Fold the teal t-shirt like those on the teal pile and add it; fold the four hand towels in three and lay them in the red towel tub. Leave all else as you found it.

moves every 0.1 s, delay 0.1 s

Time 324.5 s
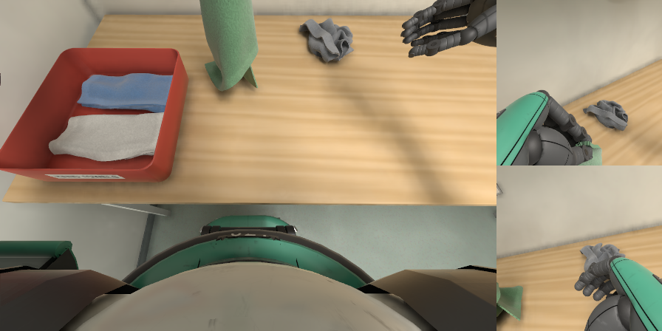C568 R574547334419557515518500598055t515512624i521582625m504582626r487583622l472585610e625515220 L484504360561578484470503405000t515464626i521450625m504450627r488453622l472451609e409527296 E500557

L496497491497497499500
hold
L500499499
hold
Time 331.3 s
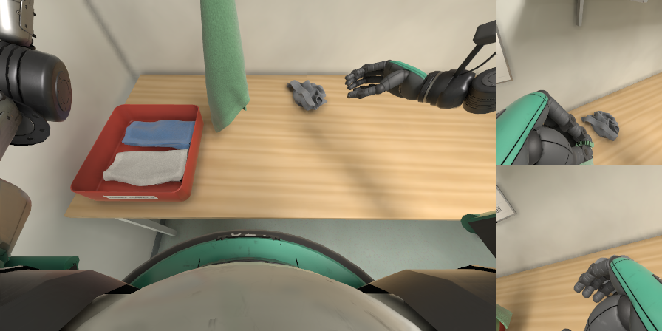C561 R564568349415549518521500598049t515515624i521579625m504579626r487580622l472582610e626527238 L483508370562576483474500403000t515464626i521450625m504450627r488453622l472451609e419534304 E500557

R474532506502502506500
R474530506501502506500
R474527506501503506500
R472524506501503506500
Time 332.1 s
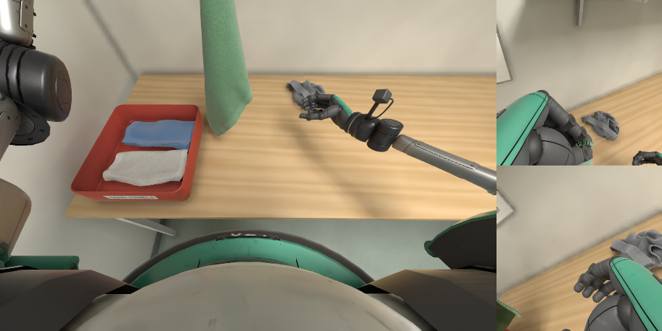C561 R539592356409530527528500596049t515514624i521579625m504579626r487580622l472582610e617560251 L483508370562576483474500403000t515464626i521450625m504450627r488453622l472451609e419534304 E500557

R465518510501503505500e478531514
R463516510502503505500e475532514
R462515509502503504500e472532512
R466512509501502504500
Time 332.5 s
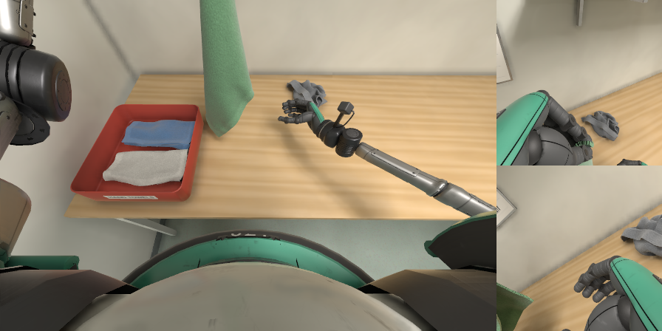C561 R524599361408523531532500595049t515514624i521579625m504579626r487580622l472582610e607573256 L483508370562576483474500403000t515464626i521450625m504450627r488453622l472451609e419534304 E500557

R470508509501502504500
R478505506
R486503503501501501500
R493501502500501501500
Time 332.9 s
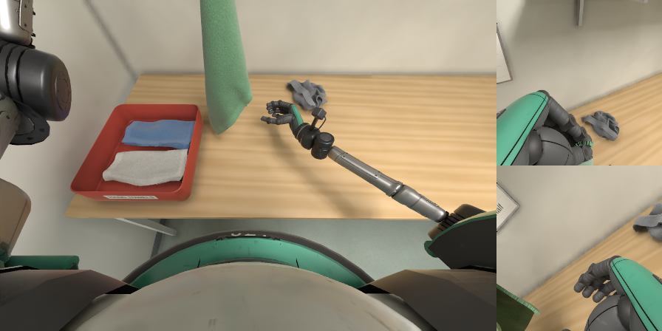C561 R513602364408519533534500594049t515514624i521579625m504579626r487580622l472582610e599580259 L483508370562576483474500403000t515464626i521450625m504450627r488453622l472451609e419534304 E500557

hold
hold
hold
hold
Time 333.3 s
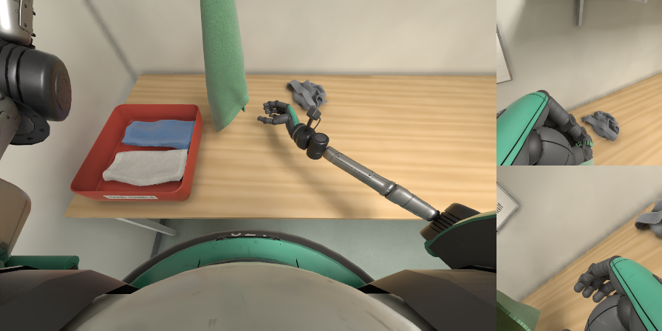C561 R512602365408518534535500594049t515514624i521579625m504579626r487580622l472582610e598580259 L483508370562576483474500403000t515464626i521450625m504450627r488453622l472451609e419534304 E500557

hold
hold
R501499500
hold
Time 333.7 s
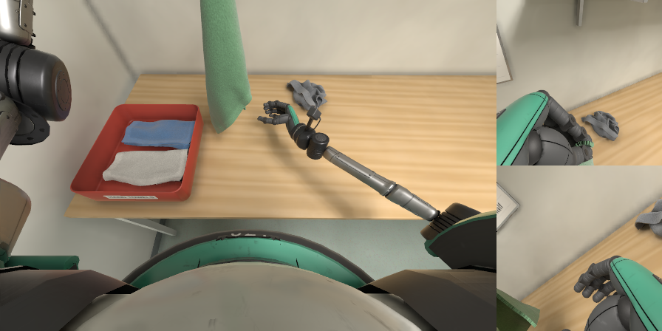C561 R512602365408518534535500594049t515514624i521579625m504579626r487580622l472582610e598580259 L483508370562576483474500403000t515464626i521450625m504450627r488453622l472451609e419534304 E500557

R500499500
hold
hold
hold
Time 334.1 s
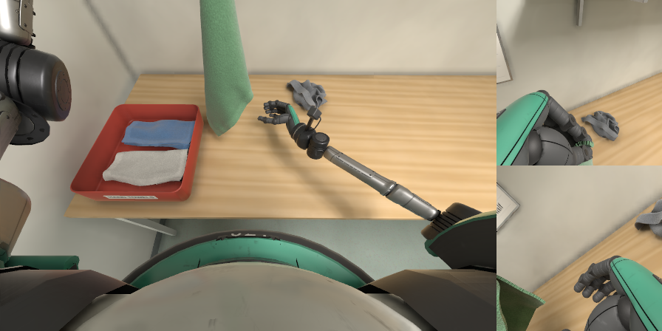C561 R512602365408518534535500594049t515514624i521579625m504579626r487580622l472582610e598580259 L483508370562576483474500403000t515464626i521450625m504450627r488453622l472451609e419534304 E500557

hold
hold
hold
hold
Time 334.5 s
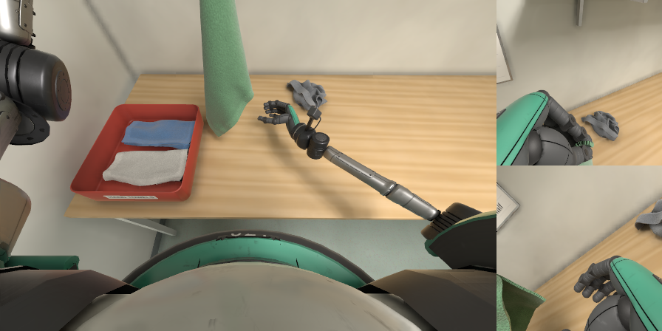C561 R512602365408518534535500594049t515514624i521579625m504579626r487580622l472582610e598580259 L483508370562576483474500403000t515464626i521450625m504450627r488453622l472451609e419534304 E500557

hold
hold
hold
hold
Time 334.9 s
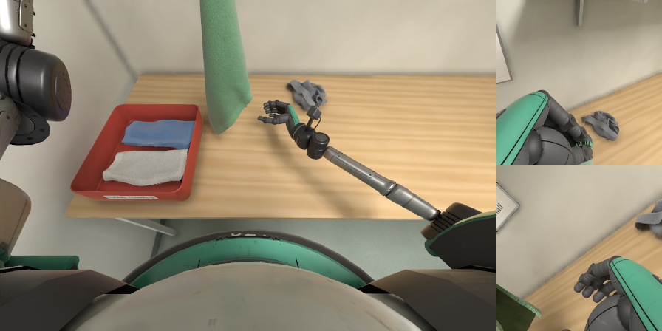C561 R512602365408518534535500594049t515514624i521579625m504579626r487580622l472582610e598580259 L483508370562576483474500403000t515464626i521450625m504450627r488453622l472451609e419534304 E500557

hold
hold
hold
hold
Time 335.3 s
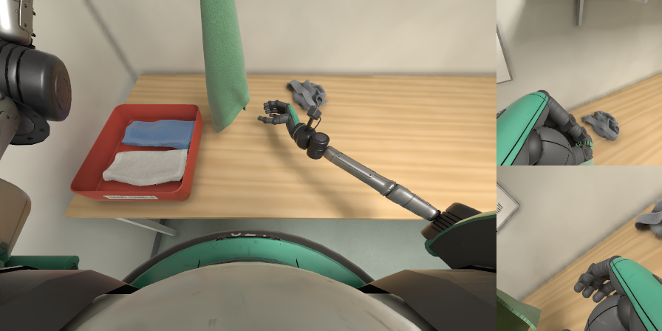C561 R512602365408518534535500594049t515514624i521579625m504579626r487580622l472582610e598580259 L483508370562576483474500403000t515464626i521450625m504450627r488453622l472451609e419534304 E500557

hold
hold
hold
hold
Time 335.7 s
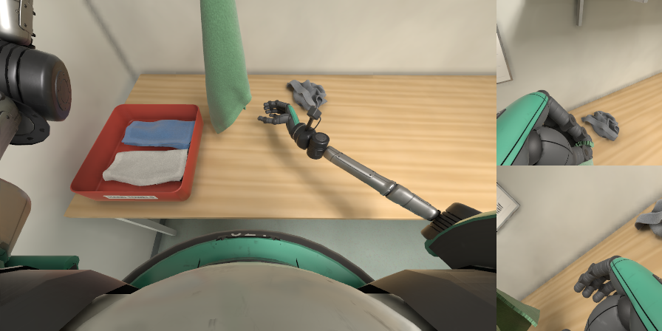C561 R512602365408518534535500594049t515514624i521579625m504579626r487580622l472582610e598580259 L483508370562576483474500403000t515464626i521450625m504450627r488453622l472451609e419534304 E500557

hold
hold
hold
hold
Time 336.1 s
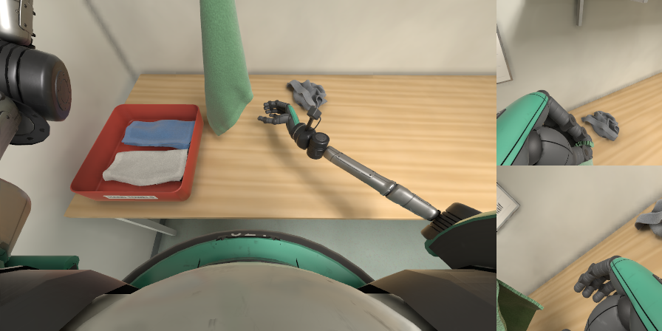C561 R512602365408518534535500594049t515514624i521579625m504579626r487580622l472582610e598580259 L483508370562576483474500403000t515464626i521450625m504450627r488453622l472451609e419534304 E500557

hold
hold
hold
hold
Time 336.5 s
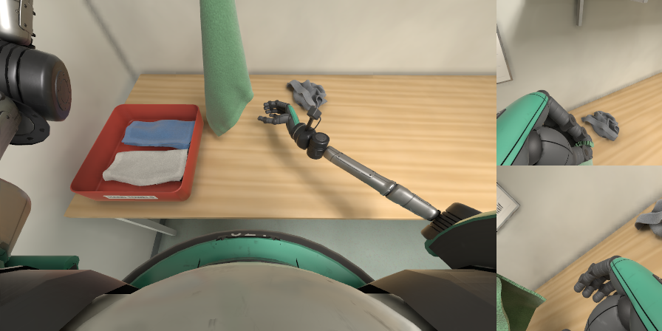C561 R512602365408518534535500594049t515514624i521579625m504579626r487580622l472582610e598580259 L483508370562576483474500403000t515464626i521450625m504450627r488453622l472451609e419534304 E500557

hold
hold
hold
hold
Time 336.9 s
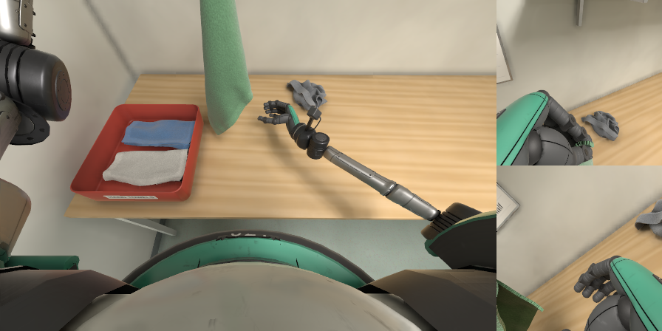C561 R512602365408518534535500594049t515514624i521579625m504579626r487580622l472582610e598580259 L483508370562576483474500403000t515464626i521450625m504450627r488453622l472451609e419534304 E500557

hold
hold
hold
hold
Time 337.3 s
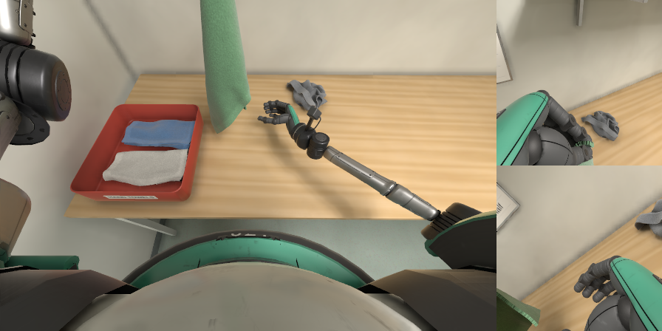C561 R512602365408518534535500594049t515514624i521579625m504579626r487580622l472582610e598580259 L483508370562576483474500403000t515464626i521450625m504450627r488453622l472451609e419534304 E500557

hold
hold
hold
hold
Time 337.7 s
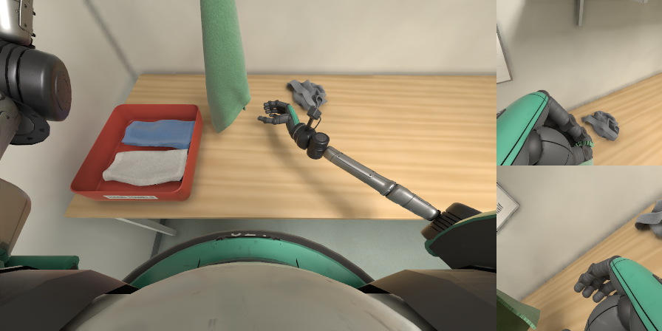C561 R512602365408518534535500594049t515514624i521579625m504579626r487580622l472582610e598580259 L483508370562576483474500403000t515464626i521450625m504450627r488453622l472451609e419534304 E500557

hold
hold
hold
hold
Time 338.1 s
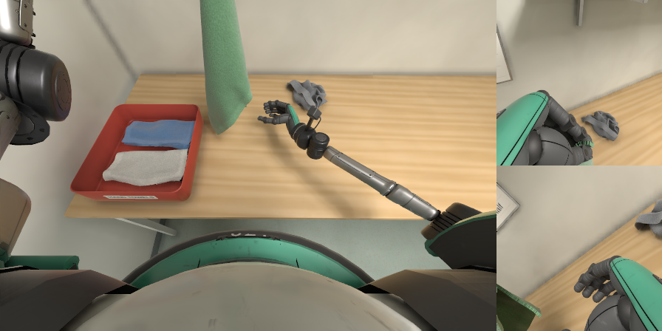C561 R512602365408518534535500594049t515514624i521579625m504579626r487580622l472582610e598580259 L483508370562576483474500403000t515464626i521450625m504450627r488453622l472451609e419534304 E500557

hold
hold
hold
hold
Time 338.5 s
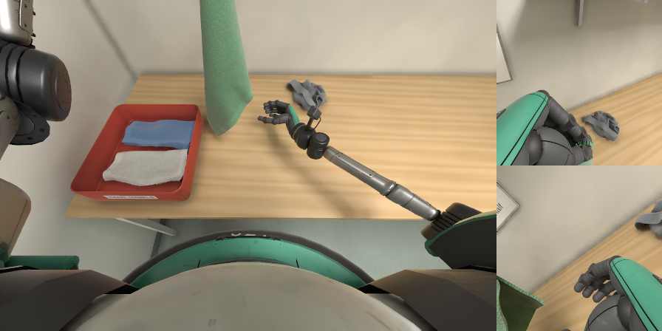C561 R512602365408518534535500594049t515514624i521579625m504579626r487580622l472582610e598580259 L483508370562576483474500403000t515464626i521450625m504450627r488453622l472451609e419534304 E500557

hold
R499499499
R498497497501501500500
R495495496501503500500
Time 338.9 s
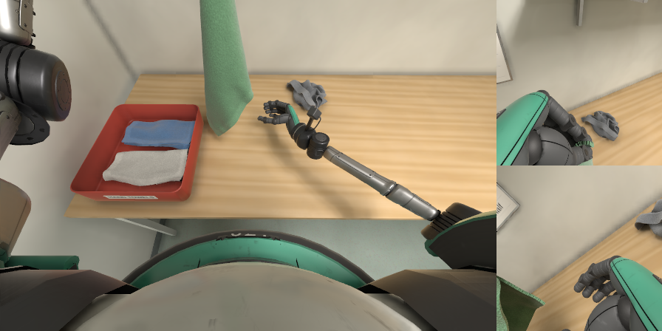C561 R512602364408518534535500594049t515514624i521579625m504579626r487580622l472582610e598580259 L483508370562576483474500403000t515464626i521450625m504450627r488453622l472451609e419534304 E500557

R492494494500504501500
R490492494500504501500
R488491494501505501500
R486492495501506501500
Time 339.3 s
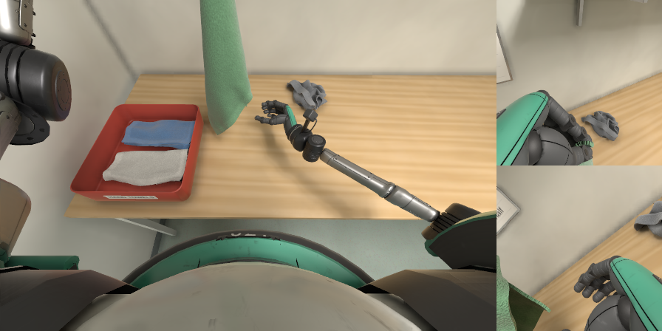C561 R509600363409517539539500592049t515514624i521579625m504579626r487580622l472582610e598580259 L483508370562576483474500403000t515464626i521450625m504450627r488453622l472451609e419534304 E500557

R485494496501506502500
R485494498501504501500
R484496500500503501500
R484497503
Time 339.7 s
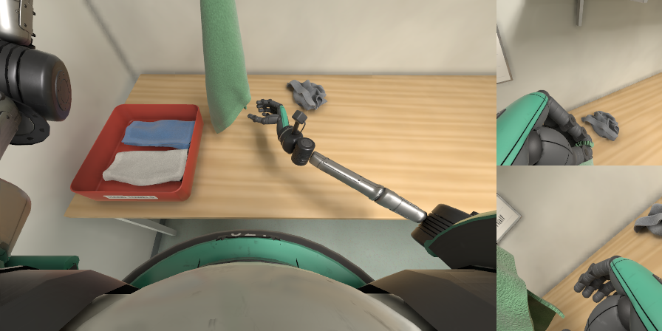C561 R502596361413515546547500588049t515514624i521579625m504579626r487580622l472582610e593583261 L483508370562576483474500403000t515464626i521450625m504450627r488453622l472451609e419534304 E500557

R485499505
R486498507
R487499508
R489499508
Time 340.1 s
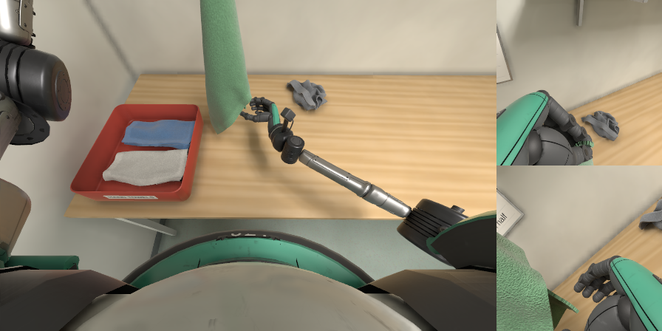C561 R496596364413514547548500588049t515514624i521579625m504579626r487580622l472582610e588585265 L483508370562576483474500403000t515464626i521450625m504450627r488453622l472451609e419534304 E500557

R490499507
R493499505
R496500503
hold
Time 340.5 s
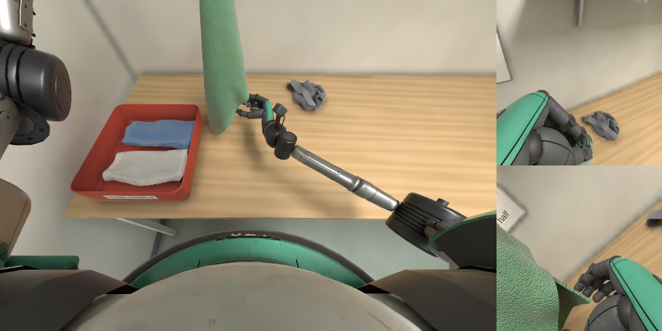C561 R492596367413514547548500588049t515514624i521579625m504579626r487580622l472582610e585585267 L483508370562576483474500403000t515464626i521450625m504450627r488453622l472451609e419534304 E500557

hold
hold
hold
hold
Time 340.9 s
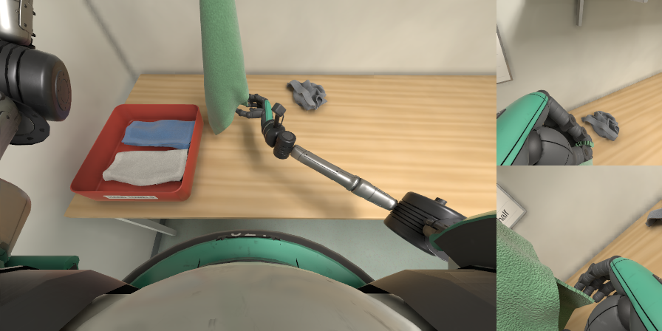C561 R492596367413514547548500588049t515514624i521579625m504579626r487580622l472582610e585585267 L483508370562576483474500403000t515464626i521450625m504450627r488453622l472451609e419534304 E500557

R500498501t500501500i500499500m500498500r500499500l500501500
R501497502t500505500i500495500m500495500r500495500l500497500
R501497503m500495500
R501497503t500505500i500495500m500495500r500495500
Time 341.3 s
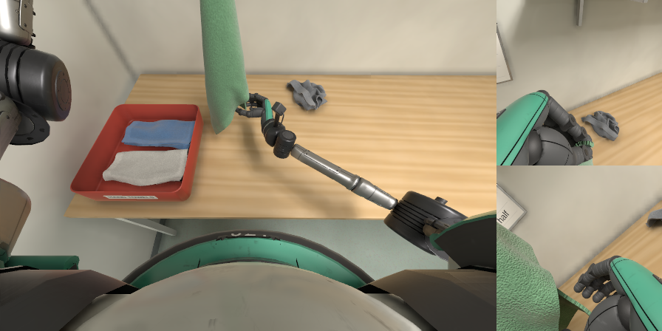C561 R493595367413514547548500588044t515517624i521576625m504576626r487577622l472580610e585585268 L483508370562576483474500403000t515464626i521450625m504450627r488453622l472451609e419534304 E500557

R501497502t500504500i500495500m500495500r500495500l500497500
R501498502t500504500i500495500m500495500r500495500
Rt500504500i500495500m500494500r500495500l500497500
R500499500t500504500i500495500m500494500r500495500l500497500
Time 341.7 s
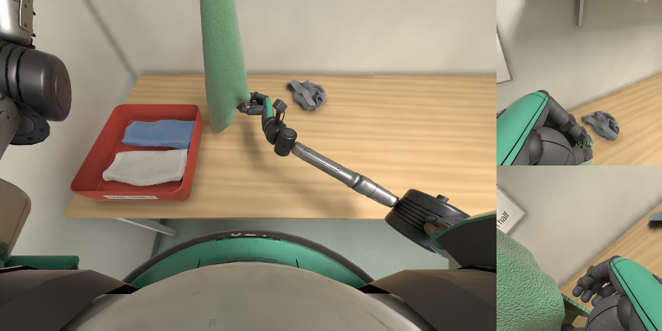C561 R493594368413514547548500588034t515521624i521571625m504571626r487572622l472577610e586584268 L483508370562576483474500403000t515464626i521450625m504450627r488453622l472451609e419534304 E500557

Rt500504500i500495500m500494500r500495500l500497500
Rt500504500i500495500m500494500r500495500l500497500
Rt500504500i500495500m500494500r500495500l500496500
Rt500504500i500495500m500494500r500495500l500496500
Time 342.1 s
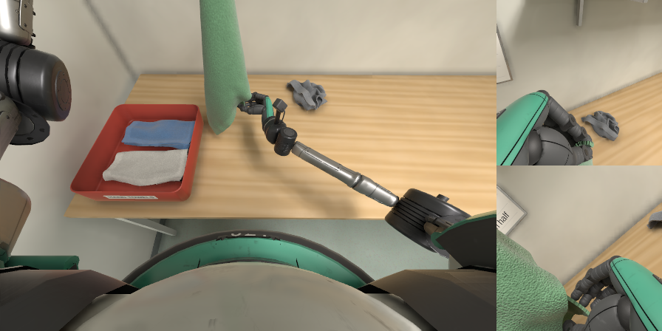C561 R493594368413514547548500588023t515526624i521564626m504563626r487566622l472574610e586584269 L483508370562576483474500403000t515464626i521450625m504450627r488453622l472451609e419534304 E500557

Rt500505500i500494500m500494500r500495500l500496500
Rt500505500i500494500m500494500r500495500l500495500
Rt500505500i500494500m500494500r500494500l500494500
Rt500505500i500494500m500494500r500494500l500494499
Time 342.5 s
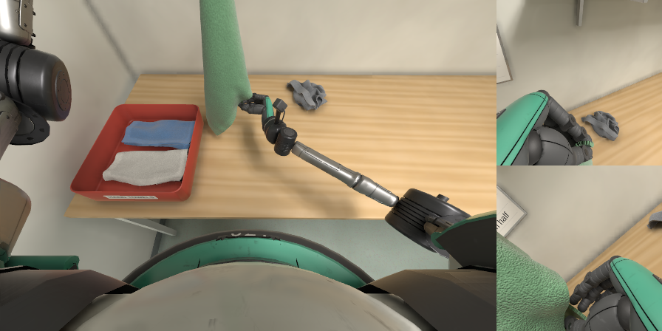C561 R493594368413514547548500588009t515532624i521557626m504555626r487559622l472567610e586584268 L483508370562576483474500403000t515464626i521450625m504450627r488453622l472451609e419534304 E500557

Rt500505500i500494500m500494500r500494500l500494499
Rt500505500i501494499m500494499r500494500l500494500
Rt500506500i500494498r500494500
Rt500507499r500495500l501495500
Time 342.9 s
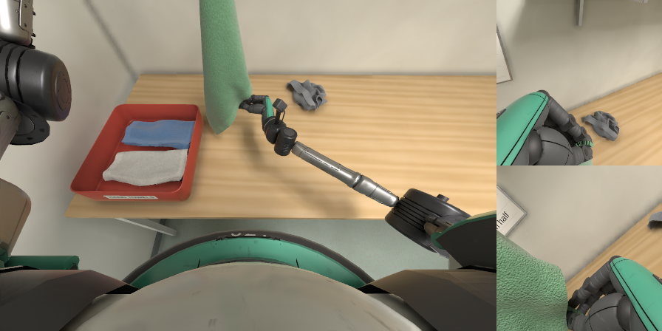C561 R493594368413514547548500588001t515535625i521551626m504549626r487551622l472560609e586584268 L483508370562576483474500403000t515464626i521450625m504450627r488453622l472451609e419534304 E500557

Rt500507498l501492500
Rt501513496i499493498m500494498l500491500
Rt502518494i499490497m500493497l500493500
Rt502519493i499490496
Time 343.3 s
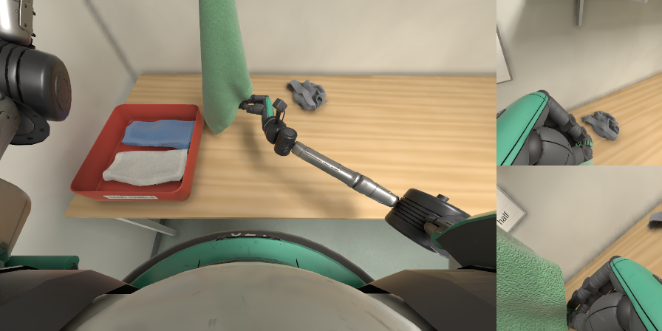C561 R493594368413514547548500588000t515535625i521551626m504549627r487547622l472552610e586584268 L483508370562576483474500403000t515464626i521450625m504450627r488453622l472451609e419534304 E500557

hold
hold
hold
hold
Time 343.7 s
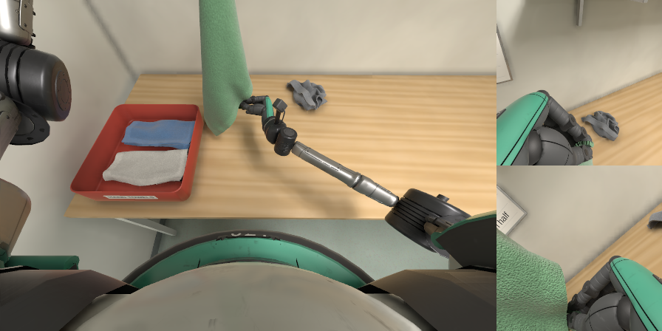C561 R493594368413514547548500588000t515535625i521548625m503548627r487547622l472549609e586584268 L483508370562576483474500403000t515464626i521450625m504450627r488453622l472451609e419534304 E500557

hold
hold
hold
R500499501501500499500 L500499498501501501500
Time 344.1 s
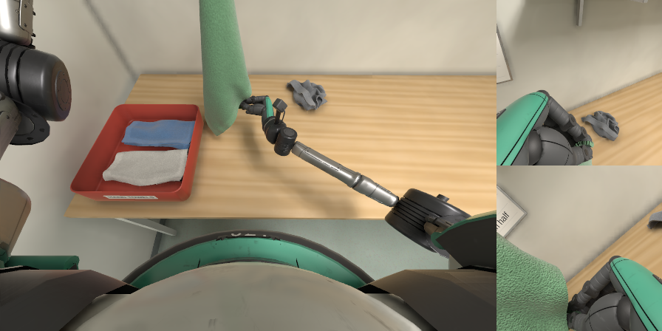C561 R493594368413514547548500588000t515535625i521548625m503548627r487547622l472549609e586584268 L483508370562576483474500403000t515464626i521450625m504450627r488453622l472451609e419534304 E500557

R500499502501499497500 L500499497
R500498504502499495500 L499500495503502502500
R501497506503499493500 L499500492504504503500
R500496507504498491500 L499500490505505503500
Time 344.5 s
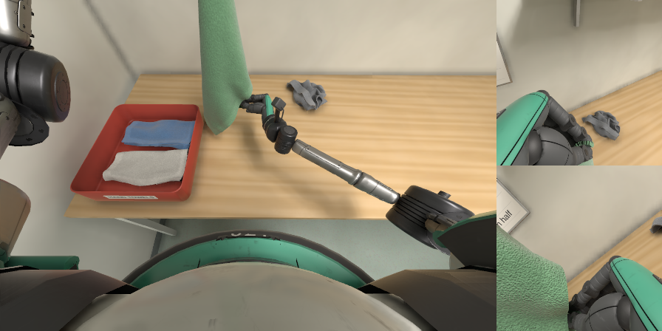C561 R493594370413518546547496588000t515535625i521548625m503548627r487547622l472549609e586583270 L483508368560578484472503404000t515464626i521450625m504450627r488453622l472451609e418534304 E500557

R500495507505497490500 L498500489506506504500
R500495507505497489500 L498501488506506504500
R500495508504498489500 L499502488506506504500
R500494508504498490500 L499503488506506504500
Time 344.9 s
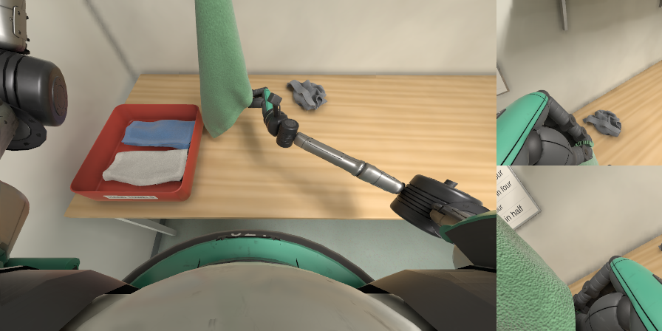C561 R493592373415527545542483589000t515535625i521548625m503548626r487547622l472549609e587579274 L482508364555583486464509407000t515464626i521450625m504450627r488453622l472451609e416535303 E500557

R500494507505498490500 L499503487506506504500
R500494507505497489500 L499503487506506504500
R499494507504497489500 L499504487506506504500
R499493507504498489500 L499505487506506504500
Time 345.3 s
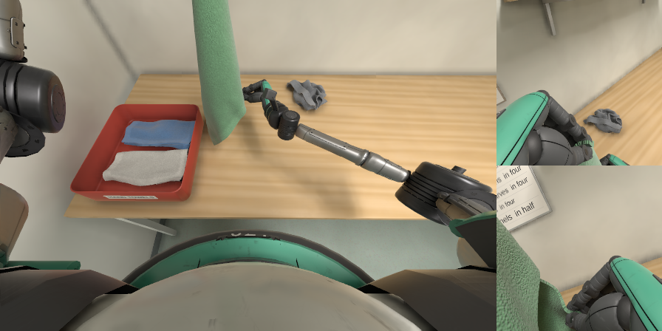C561 R493590376418537544535471589000t515535625i521548625m503548626r487547622l472549609e588574279 L481510359549587489455514412000t515463625i521450625m504450627r488453622l472451609e414538302 E500557

R499492507505498489500 L499505487507506505500
R499492507505497489500 L499505487507506505500
R499492507505497490500 L500505487506506504500
R500492506505498490500 L500506487506506504500
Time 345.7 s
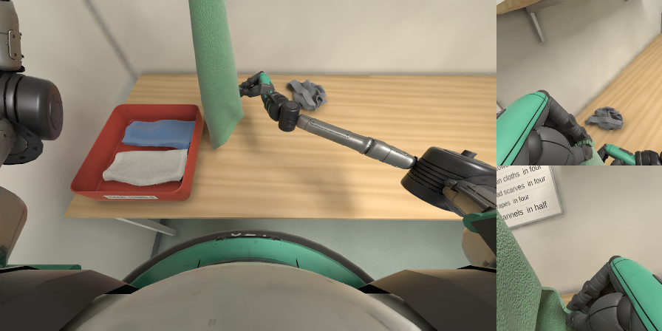C561 R492588379424547544527460588000t515535625i521548625m503548626r487547622l472549609e589569284 L481513353542590494446520418000t515463625i521450625m504450627r488453622l472451609e411540300 E500557

R499492506504498489500 L500506486506506504500
R499492506504497489500 L500506486506506504500
R499492506505497490500 L500506486506506504500
R499492505505498490500 L500507486506506504500
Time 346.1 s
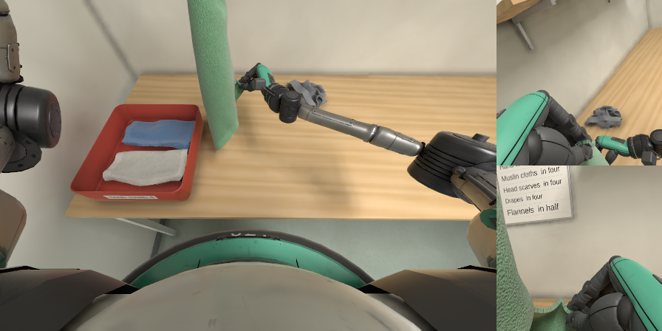C561 R492585382430555545517451586000t515535625i521548625m503548626r487547622l472549609e589563288 L480516348537593499439524425000t515463625i521450625m504450627r488453622l472451609e409543298 E500557

R499492505504498489500 L500506486506506504500
R499491505504497489500 L500507486505506505500
R499491505504496490500e500477511 L500507487505506505500
R498492505504495490500e500468513 L500507488503506504500
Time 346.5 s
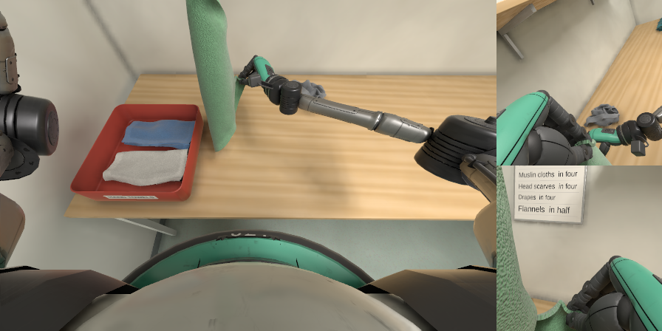C561 R492582384437562546505444583000t515535625i521548625m503548626r487547622l472549609e589556291 L480519342531595504431525432000t515463625i521450625m504450627r488453622l472451609e407546296 E500557

R498492505504494490500e498464514 L501506489501505504500
R498492504503494490500e497463512 L501506489500505505500
R499492504503494491500e496464510 L501506489501505505500
R499491504503494491500e494466509 L501507489501505505500
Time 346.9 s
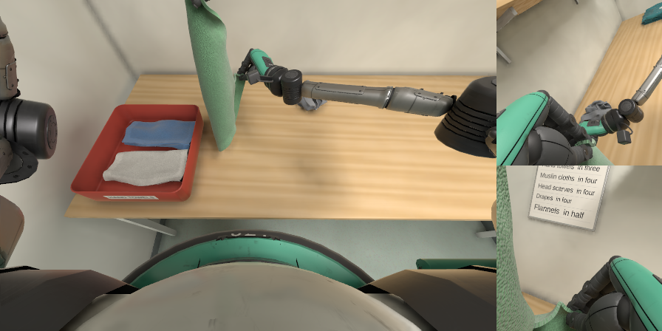C561 R492580386443568545490440579000t515536625i521548625m503548626r487547622l472549609e589543296 L480522338525597504424522439000t515463625i521450625m504450627r488453622l472451609e406547295 E500557

R498491504503494490500e493470508 L501508489501505505500
R496491504503493490500e491472507 L500508489501505505500
R497491504503493490500e490473506 L500509490500505504500
R497489504503494490500e492474503 L501509489500505504500
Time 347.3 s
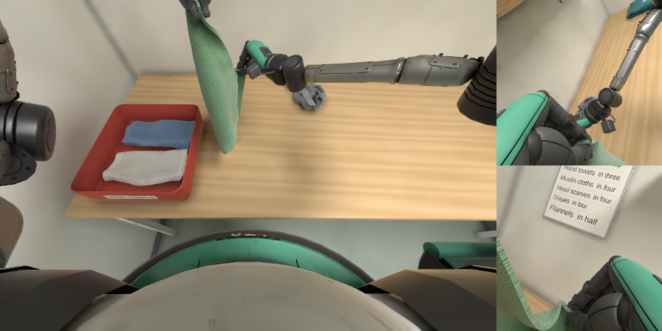C561 R491576388449575543473439574000t515536625i521548625m503548626r487547622l472549609e585527300 L480526333518598504418517445000t515463625i521450625m504450627r488453622l472451609e405548295 E500557

R497490503502494491500e491477503 L501510488501505505500
R496490503503494491500e489477503 L501510488501505505500
R496490503503493490500e489478502 L501511489501505505500
R495489503503493490500e487477502 L501511489501505505500
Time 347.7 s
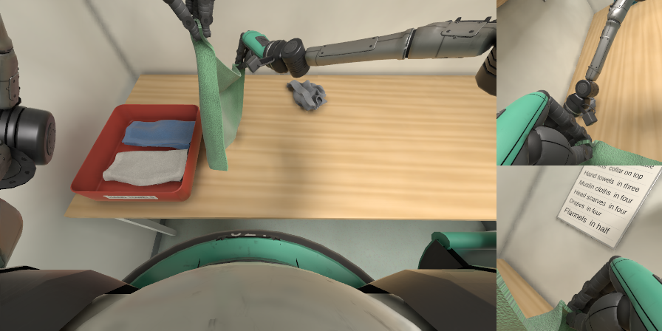C561 R490573389455579542460440569000t515536625i521548625m503548626r487547622l472549609e582521301 L480530329513599504414513451000t515463625i521450625m504450627r488453622l472451609e404549294 E500557

R496490504503494490500e486478501 L501511489500505505500
R495489503503494491500e486478500 L501511488500505504500
R495489503503494491500m501495497e486481500 L501512488501505504500
R495488503503493490500e487484500 L501512488501505505500
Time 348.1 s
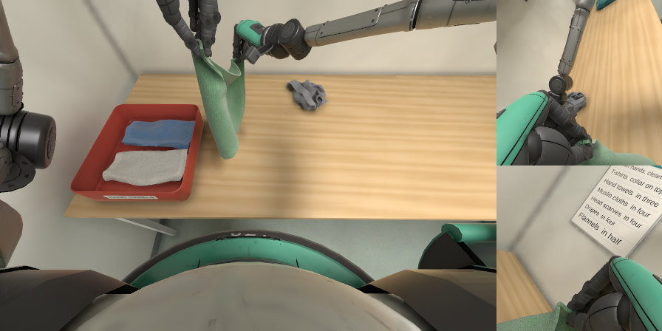C561 R488569391463583542444444561000t515536625i521548625m503548626r487547622l472549609e575509302 L480535323506600505409507458000t515463625i521450625m504450627r488453622l472451609e403551292 E500557

R496490503503493490500e489487499 L501513488500505505500
R495488503503494491500 L502513488500505505500
R495490502503494491500 L501514488501505505500
R495488502503494490500 L501513488501505505500e493499495
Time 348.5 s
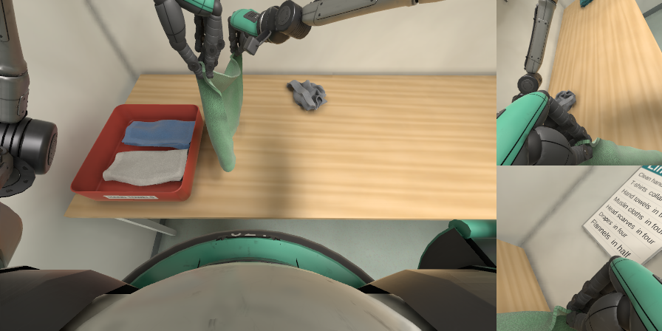C561 R487565392470586542433450554000t515536625i521548625m504548626r487547622l472549609e572506302 L480540319500600505407501464000t515463625i521450625m504450627r488453622l472451609e403552292 E500557

R495488502503494490500 L501514487501505504500e489495493
R494487502503494490500 L501513487501505504500e491496494
R494489502503493491500e497504502 L501514487501505504500e496501497
R494488503503493491500e498507503 L502514488500505505500e498503498
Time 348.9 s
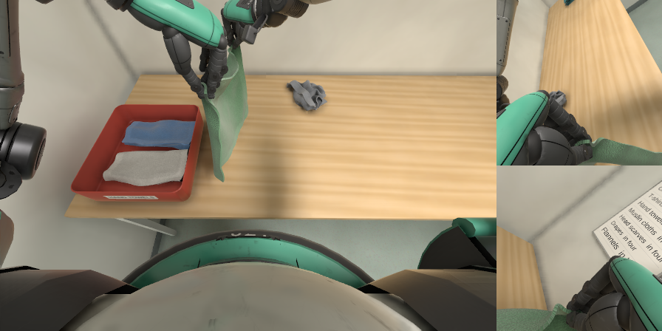C560 R484559393479587544420459544000t515536625i521548625m504548626r487547622l472549609e568503302 L481547313493599507404495472000t515463625i521450625m504450627r488453622l472451609e399551289 E500557

R497490503503494491500e497506503 L502515488500505505500
R496488502503495492500 L502513489500504504500
R496492501503495493500 L501512490501504503500
R496492501502496494500 L501508493501503503500
